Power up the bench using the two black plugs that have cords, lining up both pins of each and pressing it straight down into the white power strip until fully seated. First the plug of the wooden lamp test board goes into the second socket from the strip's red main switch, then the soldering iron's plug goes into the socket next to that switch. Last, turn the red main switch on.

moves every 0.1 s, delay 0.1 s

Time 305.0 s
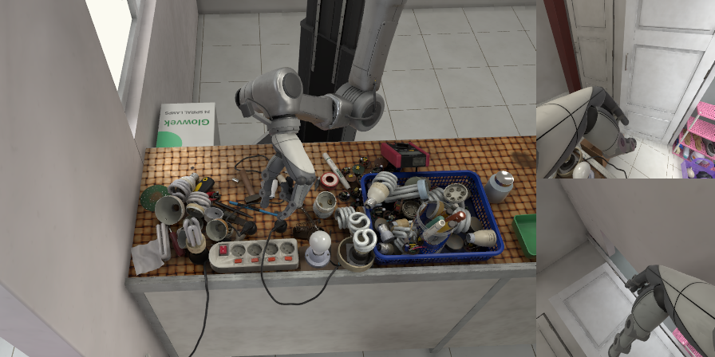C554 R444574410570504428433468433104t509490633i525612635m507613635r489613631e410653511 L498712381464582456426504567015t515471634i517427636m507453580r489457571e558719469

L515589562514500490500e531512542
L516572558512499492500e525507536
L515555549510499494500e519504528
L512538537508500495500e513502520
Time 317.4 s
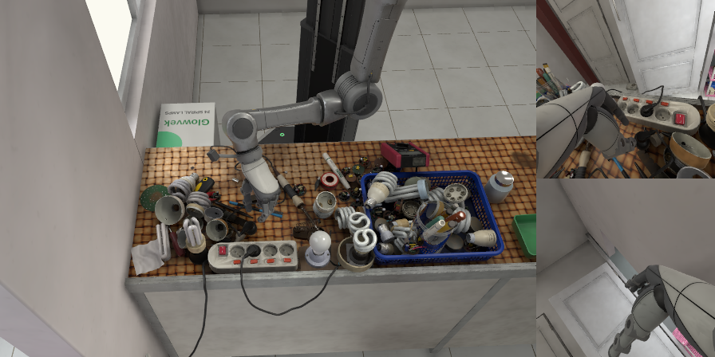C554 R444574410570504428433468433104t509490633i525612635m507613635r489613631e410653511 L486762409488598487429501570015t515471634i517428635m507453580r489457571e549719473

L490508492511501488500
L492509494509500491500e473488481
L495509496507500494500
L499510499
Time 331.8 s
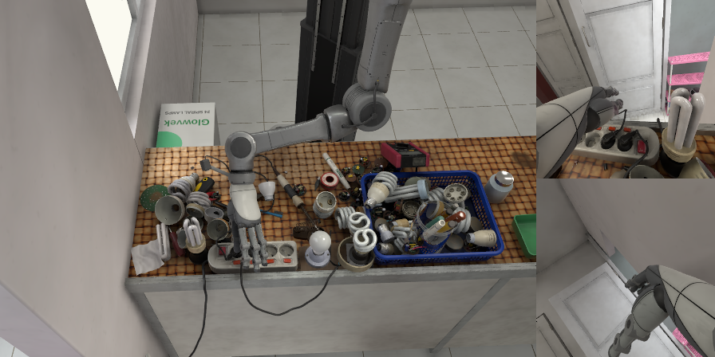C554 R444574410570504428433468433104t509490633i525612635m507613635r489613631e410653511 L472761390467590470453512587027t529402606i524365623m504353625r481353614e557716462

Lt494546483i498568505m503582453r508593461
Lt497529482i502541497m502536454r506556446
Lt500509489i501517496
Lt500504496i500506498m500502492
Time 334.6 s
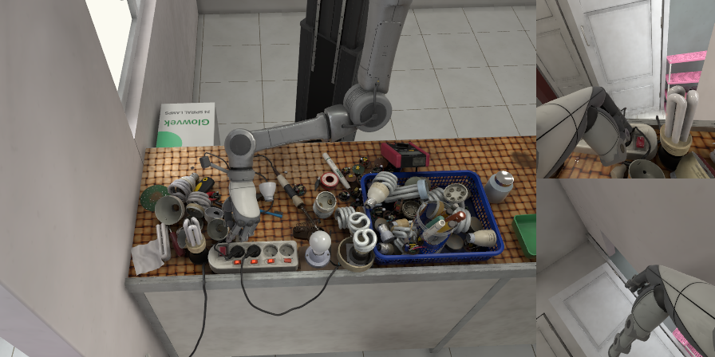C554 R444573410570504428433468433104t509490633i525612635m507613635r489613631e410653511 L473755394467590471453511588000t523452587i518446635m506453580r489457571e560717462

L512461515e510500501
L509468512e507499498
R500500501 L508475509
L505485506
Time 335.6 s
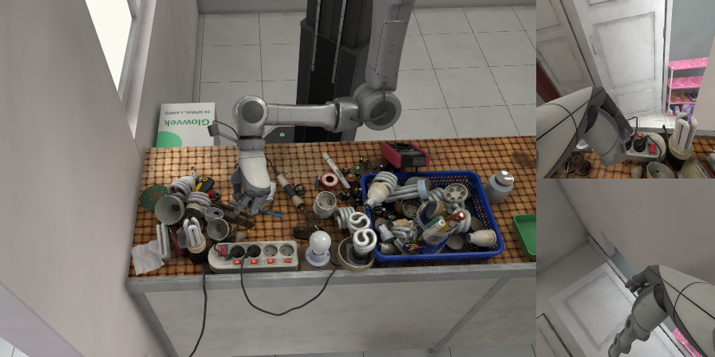C554 R444574409570504428433468433104t509490633i525612635m507613635r489613631e410653511 L477741399467590471453511588000t522452587i519450634m506453580r489457571e564717463

Lt498502519i499480505m500500512r500501505
Lt493519541i499464505m499491534r499499526
Lt489543542i503453500m499461549r498471554
Lt489553524i505459496m500436538r498441552
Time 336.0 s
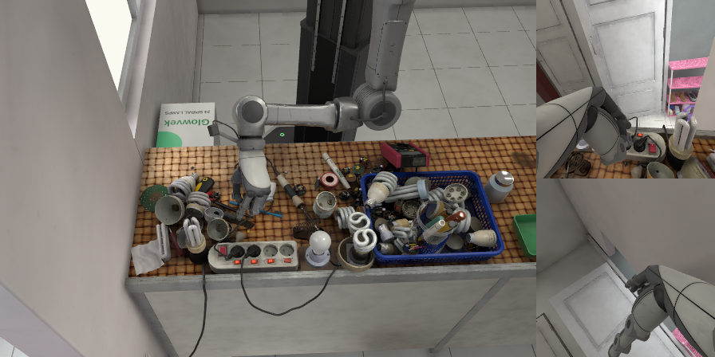C554 R444574410570504428433468433104t509490633i525612635m507613635r489613631e410653511 L477741400467590471453511588011t518462620i518421639m505449607r489458590e564717463

Li506475496m501455519r500441529
Lt497518498m501473502r501460505
Lm501490499r501482498
Lr501491498
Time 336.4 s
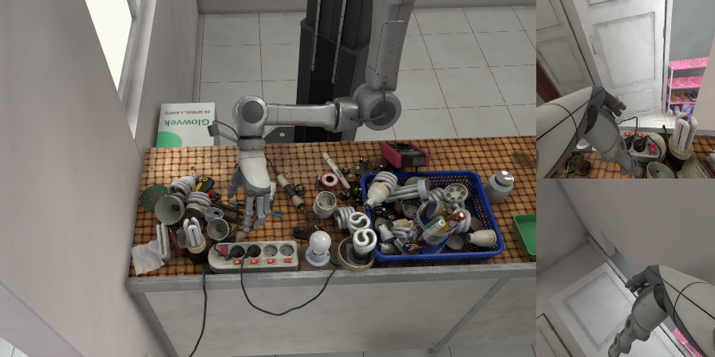C554 R444574410570504428433468433104t509490633i525612635m507613635r489613631e410653511 L477741400467590471453511588102t509509633i524389635m506391636r488392632e564717463

hold
Lr500499500
hold
hold
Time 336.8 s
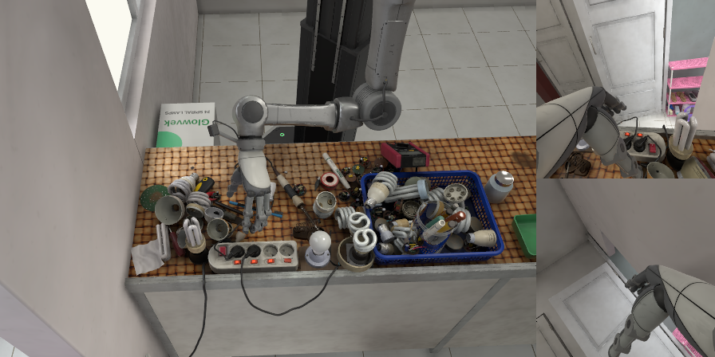C554 R444574410570504428433468433104t509490633i525612635m507613635r489613631e410653511 L477741400467590471453511588104t509510633i524390636m507387635r489387631e564717463

hold
hold
hold
hold
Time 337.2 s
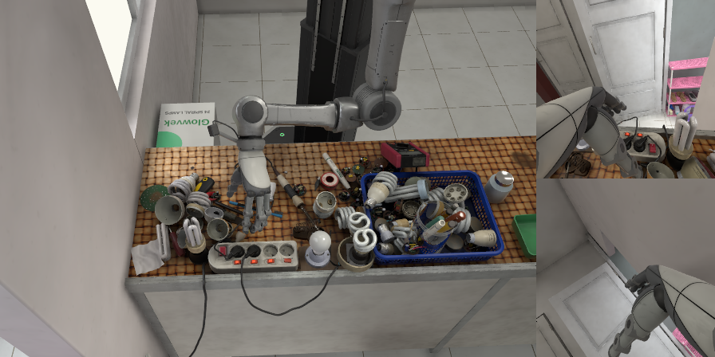C554 R444574410570504428433468433104t509490633i525612635m507613635r489613631e410653511 L477741400467590471453511588104t509510633i524390636m507387635r489387631e564717463

hold
hold
hold
hold
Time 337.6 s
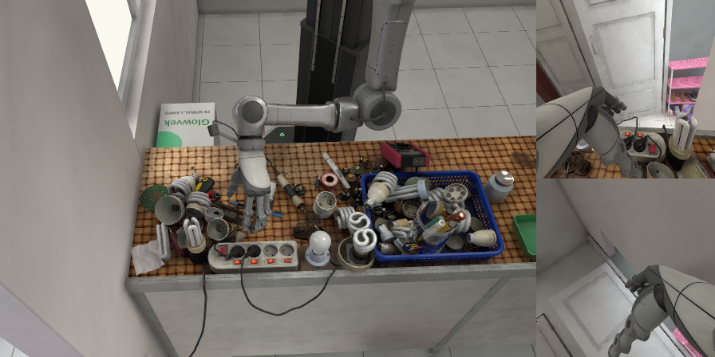C554 R444574410570504428433468433104t509490633i525612635m507613635r489613631e410653511 L477741400467590471453511588104t509510633i524390636m507387635r489387631e564717463

done
